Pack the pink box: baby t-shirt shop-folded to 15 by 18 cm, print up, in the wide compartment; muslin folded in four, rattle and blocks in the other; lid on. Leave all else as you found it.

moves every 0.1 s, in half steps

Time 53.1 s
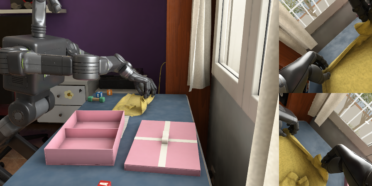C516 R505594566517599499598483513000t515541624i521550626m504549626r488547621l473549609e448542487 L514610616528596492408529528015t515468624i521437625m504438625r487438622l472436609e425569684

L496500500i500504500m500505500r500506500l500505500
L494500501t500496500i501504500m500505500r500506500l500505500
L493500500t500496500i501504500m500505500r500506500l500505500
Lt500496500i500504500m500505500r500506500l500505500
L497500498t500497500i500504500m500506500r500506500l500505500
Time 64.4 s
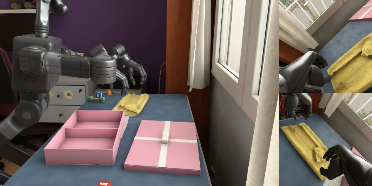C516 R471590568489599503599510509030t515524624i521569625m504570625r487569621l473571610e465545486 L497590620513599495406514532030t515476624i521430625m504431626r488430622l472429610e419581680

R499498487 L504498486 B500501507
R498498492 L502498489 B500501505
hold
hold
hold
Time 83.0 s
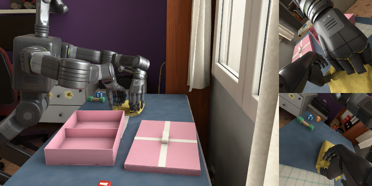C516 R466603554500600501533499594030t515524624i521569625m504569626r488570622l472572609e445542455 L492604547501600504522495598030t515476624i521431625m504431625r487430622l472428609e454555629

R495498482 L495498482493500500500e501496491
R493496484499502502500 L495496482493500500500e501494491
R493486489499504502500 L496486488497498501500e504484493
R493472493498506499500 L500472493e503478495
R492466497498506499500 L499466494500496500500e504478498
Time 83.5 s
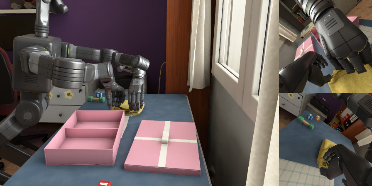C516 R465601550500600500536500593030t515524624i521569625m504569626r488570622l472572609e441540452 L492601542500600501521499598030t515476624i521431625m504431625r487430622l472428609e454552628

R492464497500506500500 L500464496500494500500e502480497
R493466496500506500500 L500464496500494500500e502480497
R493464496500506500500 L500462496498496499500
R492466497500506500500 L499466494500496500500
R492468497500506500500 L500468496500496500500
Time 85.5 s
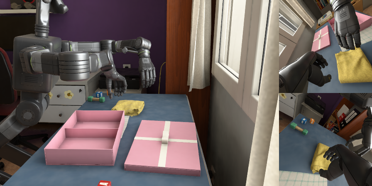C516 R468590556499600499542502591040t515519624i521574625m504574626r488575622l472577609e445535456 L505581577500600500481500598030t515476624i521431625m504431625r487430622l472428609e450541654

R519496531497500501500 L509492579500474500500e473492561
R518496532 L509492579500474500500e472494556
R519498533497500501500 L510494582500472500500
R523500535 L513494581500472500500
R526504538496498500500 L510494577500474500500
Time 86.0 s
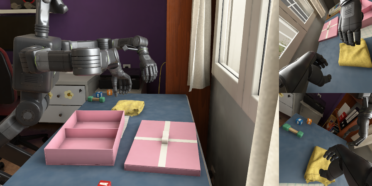C516 R473590564498600496542504591040t515519624i521574625m504574626r488575622l472577609e454533465 L509580598500600500458500591030t515476624i521431625m504431625r487430622l472428609e443539669

R528506539496498500500 L501496567500476500500
R528504539496498500500 L492498554500476500500
R529504537496498500500 L489502547501476498500e473490535
R529504537496498500500 L488502545501476498500
R527506536494498501500 L487502546500476500500
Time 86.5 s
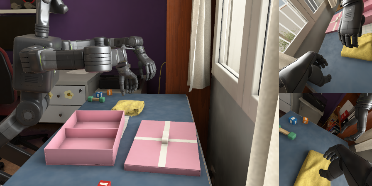C516 R481592574498600491540509591040t515519624i521574625m504574626r488575622l472577609e461533477 L507581612500600500439500579030t515476624i521431625m504431625r487430622l472428609e434538680

R526506538 L487502546500476500500
R528506539497498501500 L490500546500478500500
R527506536496498500500 L488500545500478500500
R518510523496498500500 L488502545502476501500
R507518511497498501500 L487502546502476501500
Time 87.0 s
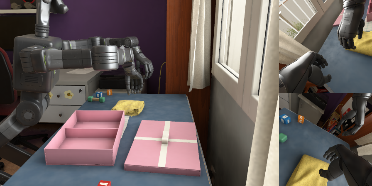C516 R488595582497599487538513592040t515519624i521574625m504574626r488575622l472577609e466534489 L505582625500600500423500564030t515476624i521431625m504431625r487430622l472428609e426538688

R501522506497498501500 L487502546500476500500
R501520506497498501500 L488502542500478500500e473494521
R501512506 L493500526500486500500
hold
R499498497
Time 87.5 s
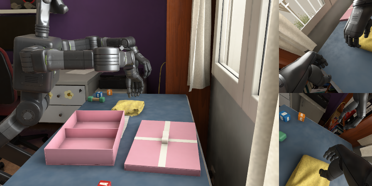C516 R488599584496599486537515592040t515519624i521574625m504574626r488575622l472577609e468536492 L503582632500600500416500554030t515476624i521431625m504431625r487430622l472428609e420537693

hold
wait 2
R499496497
L498498496
hold
R498498496
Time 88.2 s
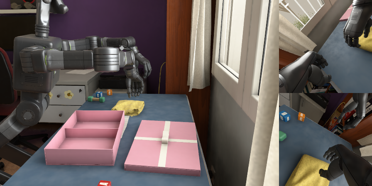C516 R488598583496599486537515592040t515519624i521574625m504574626r488575622l472577609e467536491 L503582632500600500416500554030t515476624i521431625m504431625r487430622l472428609e421537692

hold
hold
R499500502501500498500t500495500i500505500m500505500r500505500l500505500
R499500502503500499500
R499502502503500499500
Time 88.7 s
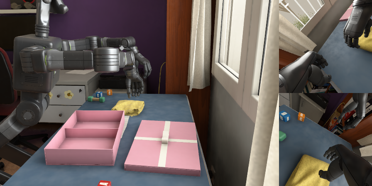C516 R488599583497599487537513592048t515515624i521578625m504579626r487579622l472581609e467537491 L503582632500600500416500554030t515476624i521431625m504431625r487430622l472428609e421537692

R501502503503500499500
R499508502503500499500
R498512499
R498514499
R498516499
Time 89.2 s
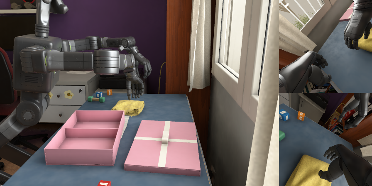C516 R489602584497599488537512592049t515515624i521579625m504579626r487580622l472582609e467538491 L503582632500600500416500554030t515476624i521431625m504431625r487430622l472428609e421537692

R498516499
R499516497e501502503
R498514499
R498514499
R498516499
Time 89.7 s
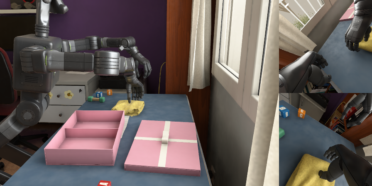C516 R489606584497599488537512592049t515515624i521579625m504579626r487580622l472582609e468540491 L503582632500600500416500554030t515476624i521431625m504431625r487430622l472428609e421537692

R499516497
R498516496
R497514498
R498508499
hold
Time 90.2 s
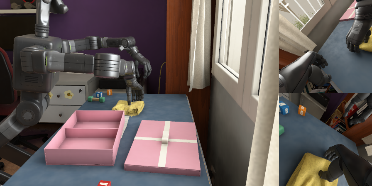C516 R489610584497599488537512592050t515514624i521579625m504579626r487580622l472582609e468542492 L503582632500600500416500554030t515476624i521431625m504431625r487430622l472428609e421537692

hold
hold
hold
Rt501500500
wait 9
R498498496t500505500i500495500m500494499r500495500l501494500
R495498492m500494500
R495498492t500505500i500495500m500495500r500495500l500494500
R495500492t500504500i500495500m500495500r500495500l500495500
R495500492t500504500i500495500m500495500r500495500l500495500
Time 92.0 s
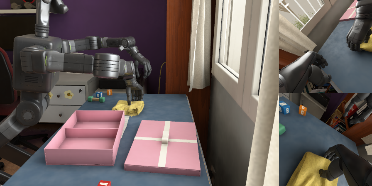C516 R488610583497599488537512592038t515519624i521573625m504572625r488573622l472574609e467542491 L503582632500600500416500554030t515476624i521431625m504431625r487430622l472428609e421537692

R495500492t500504500i500495500m500495500r500495500l500495500
R497498493t500504500i500495500m500495500r500495500l500495500
R496498491t500504500i500495500m500495500r500495500l500495500
R496498491t500504500i500495500m500495500r500495500l500495500
R495500492t500504500i500495500m500495500r500495500l500495500
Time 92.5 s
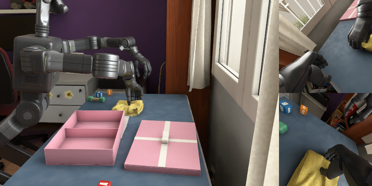C516 R488610581497599488537512592024t515525624i521565625m504564625r488565622l472566609e467542489 L503582632500600500416500554030t515476624i521431625m504431625r487430622l472428609e421537692

R495500492t500504500i500495500m500495500r500495500l500495500
R495500492t500504500i500495500m500494500r500495500l500495500
R496500491t501505500i500495500m500494500r500495500l500495500
R496500491t501505500i500494500m500494500r500495500l500495500
R496500491t500505500i500494500m500494500r500494500l500495500
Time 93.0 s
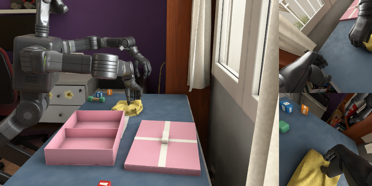C516 R487610580497599488537512592011t515531624i521558626m504556626r487558622l472558609e466542487 L503582632500600500416500554030t515476624i521431625m504431625r487430622l472428609e421537692

Rt500505500i500493499m500494499r500494500l500495500
R497500493t500506500i500493499m500493499r500494500l500495500
Rt500507500i500493499m501493499r500494499l500495500
R498502496t501502499i500493498r500494499l501495500
Rt501513497i499493498m501495498
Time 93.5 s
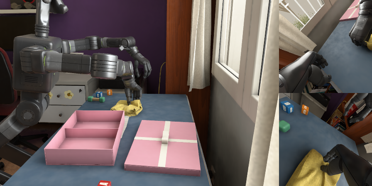C516 R487610579497599488537512592005t515531626i522552626m504551627r487550622l472551609e466542486 L503582632500600500416500554030t515476624i521431625m504431625r487430622l472428609e421537692

Rt503530489i498485494m501490495
Rt505544479i497478489m501487492
Rt506546475i497476487m501485491
hold
hold
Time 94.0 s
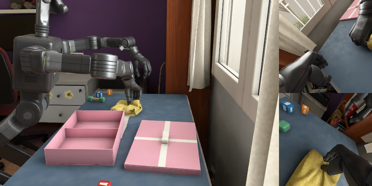C516 R487610579497599488537512592002t515534625i522551626m503550626r487548622l473549609e466542486 L503582632500600500416500554030t515476624i521431625m504431625r487430622l472428609e421537692

hold
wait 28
R498488496
R497476493503502499500
R497466493
R498464492503502499500
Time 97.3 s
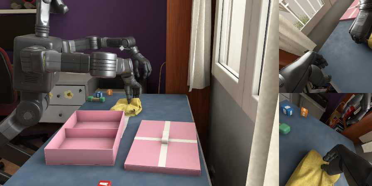C516 R486605578497599490538511592001t515535625i522551626m503550626r487548622l473549609e465540485 L503582632500600500416500554030t515476624i521431625m504431625r487430622l472428609e421537692

R496462488503502499500
R495460482504502498500
R496458481504502498500
R494458480503502499500
R494458480
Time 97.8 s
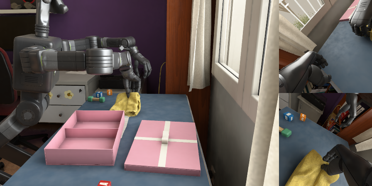C516 R485595573498600492540508591001t515535625i522551626m503551626r487547621l473549609e463536479 L503582632500600500416500554030t515476624i521431625m504431625r487430622l472428609e421537692

R494458480503502499500
R494460475506502499500
R491462469506502499500
R491462466506504499500e476484463
R491462469506504499500
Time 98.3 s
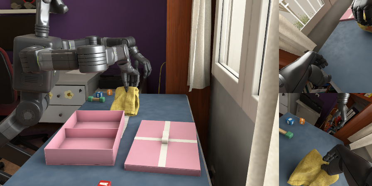C516 R484585566499600497542503591001t515535625i522552626m503551626r487547621l473549609e457532470 L503582631500600500416500554030t515476624i521431625m504431625r487430622l472428609e421537692

R491462469506504499500
R491464469506502499500
R491466469503504499500
R492466471502506501500
R492466471500506500500
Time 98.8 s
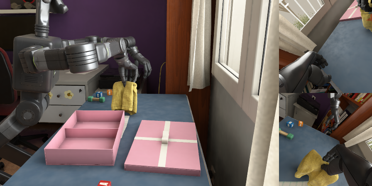C516 R482576559500600500546500589001t515535625i522552626m503551626r487547621l473549609e451530462 L503582631500600500416500554030t515476624i521431625m504431625r487430622l472428609e421537692

R494466472500506500500
R493468474500506500500
R493466474500506500500
R494466480500506500500
R496466488500506500500
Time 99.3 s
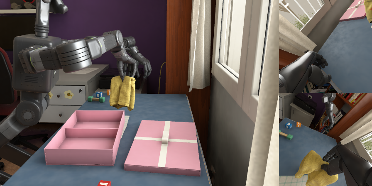C516 R481568553500600501551499586001t514535625i522551626m503551626r487547621l473549609e446528457 L503582631500600500416500554030t515476624i521431625m504431625r487430622l472428609e421537692

R496466491499506502500
R496466491499506502500m502485492e494480498
R496464491500506500500
R496464491500506500500
R496464491500506500500
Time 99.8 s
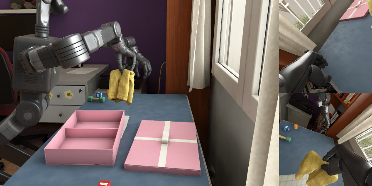C516 R481559550499600500555500583001t514535625i522551626m503551627r487547621l473549609e444524456 L503582631500600500416500554030t515476624i521431625m504431625r487430622l472428609e421537692

R496468491498506499500
R496480495
hold
hold
hold
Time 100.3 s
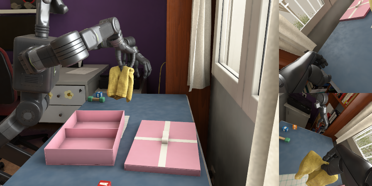C516 R480556549500600500557500582001t514535625i522551626m503551627r487547621l473549609e443522456 L503582631500600500416500554030t515476624i521431625m504431625r487430622l472428609e421537692

hold
hold
R497498501
hold
hold
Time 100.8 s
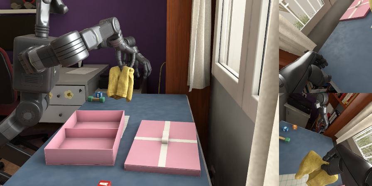C516 R480556549500600500557500582001t514535625i522551626m503551627r487547621l473549609e443522456 L503582631500600500416500554030t515476624i521431625m504431625r487430622l472428609e421537692

hold
hold
hold
hold
hold
hold
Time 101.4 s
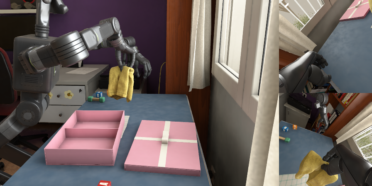C516 R480556549500600500557500582001t514535625i522551626m503551627r487547621l473549609e443522456 L503582631500600500416500554030t515476624i521431625m504431625r487430622l472428609e421537692

hold
B500499498
B499497486
B497494469
B496491451
B495488440
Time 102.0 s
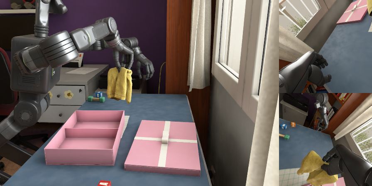C516 R478556539500600499563501578001t514535625i522551626m503551627r487547621l473549609e433522448 L507582619500600500420500561030t515476624i521431625m504431625r487430622l472428609e430537686

R498498496 B494487434
B494487435
B495489444
B496492458
B497495475
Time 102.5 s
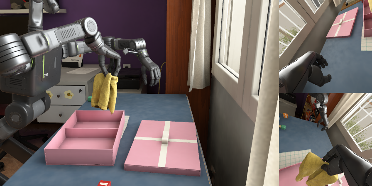C516 R467556509500600500578500562000t513536625i522551626m503551627r487547621l473549609e404522430 L512582581500600500435500576030t515476624i521431625m504431625r487430622l472428609e451537663

hold
hold
hold
hold
hold
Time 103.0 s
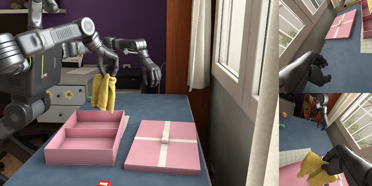C516 R466556508500600500579500561000t513536625i522551626m503551627r487547621l473549609e402522430 L512582579500600500436500577030t515476624i521431625m504431625r487430622l472428609e452537662

hold
hold
hold
hold
hold
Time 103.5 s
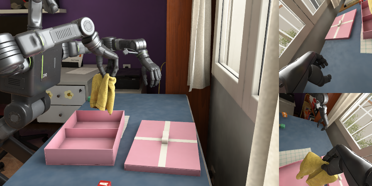C516 R466556507500600500579500561000t513536625i522551626m503551627r487547621l473549609e402522429 L512582579500600500436500577030t515476624i521431625m504431625r487430622l472428609e452537662

hold
hold
hold
hold
hold
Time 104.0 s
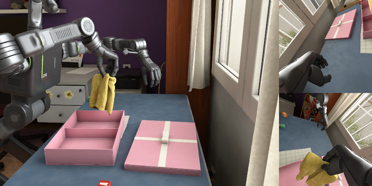C516 R466556507500600500579500561000t513536625i522551626m503551627r487547621l473549609e402522429 L512582579500600500436500577030t515476624i521431625m504431625r487430622l472428609e452537662

hold
hold
hold
hold
hold
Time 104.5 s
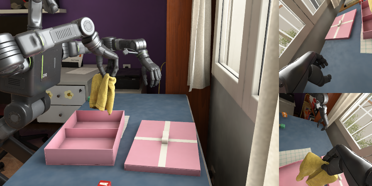C516 R466556507500600500579500561000t513536625i522551626m503551627r487547621l473549609e402522429 L512582579500600500436500577030t515476624i521431625m504431625r487430622l472428609e452537662

hold
hold
hold
hold
hold
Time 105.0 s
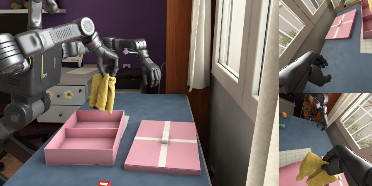C516 R466556507500600500579500561000t513536625i522551626m503551627r487547621l473549609e402522429 L512582579500600500436500577030t515476624i521431625m504431625r487430622l472428609e452537662

hold
hold
hold
hold
hold
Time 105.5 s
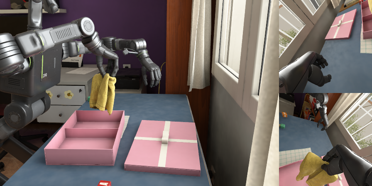C516 R466556507500600500579500561000t513536625i522551626m503551627r487547621l473549609e402522429 L512582579500600500436500577030t515476624i521431625m504431625r487430622l472428609e452537662

hold
hold
hold
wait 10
R504498490500504500500
R511498479500508500500
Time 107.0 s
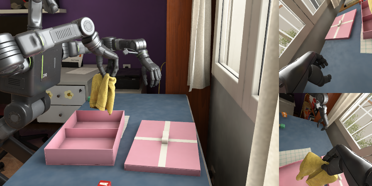C516 R466556507500600500580500561000t513536625i522551626m503551627r487547621l473549609e402522429 L512582579500600500436500577030t515476624i521431625m504431625r487430622l472428609e452537662

R516498470500510500500
R517496468500512500500
R521496463500514500500
R522496462500514500500
R526496459498516499500
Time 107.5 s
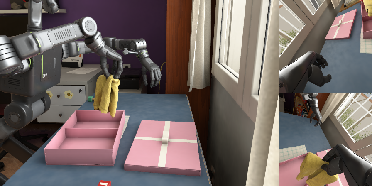C516 R471556498500600500586500551000t513536625i522551626m503551627r487547621l473549609e399523428 L512582579500600500436500577030t515476624i521431625m504431625r487430622l472428609e452537662

R527496458498516499500
R526496455500518500500i497476488
R528496452500518500500
R528498452500518500500
R528498452498518499500
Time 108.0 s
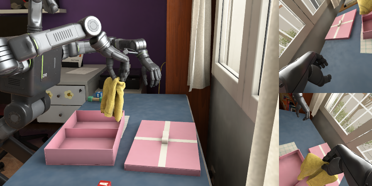C516 R479555486499600500593500537000t512536625i521551626m503551627r487547621l473549609e398525427 L512582579500600500436500577030t515476624i521431625m504431625r487430622l472428609e452537662

R529496450498520499500
R529496450500518500500e500496500
R530496453501518498500e500494500
R530496453499518497500
R527496453498518499500
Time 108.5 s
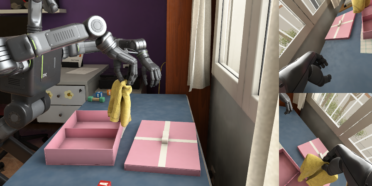C516 R487555473500600500598500521000t512536624i521550626m503551627r487547621l473549609e398524427 L512582579500600500436500577030t515476624i521431625m504431625r487430622l472428609e452537662

R526496455500516500500
R524496458500516500500t509543476
R523496460500516500500
R521496466498514499500
R519496470498512499500
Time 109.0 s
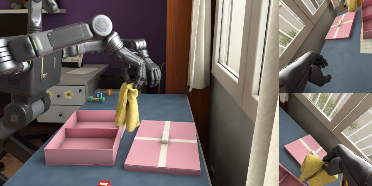C516 R494555461500600500600500507000t512536624i521550626m503551627r487547621l473549609e400524428 L512582578500600500436500577030t515476624i521431625m504431625r487430622l472428609e452537662

R517496473500512500500
R513498475500510500500
R507510485
R500522496498502499500
R497528501
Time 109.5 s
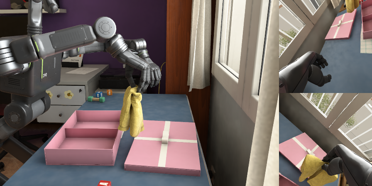C516 R498557456500600500600500501000t512536624i521550626m503551627r487547621l473549609e401525428 L512582578500600500436500577030t515476624i521431625m504431625r487430622l472428609e452537662

R496528502
R496530502
R494528501
R482526503
R468524501
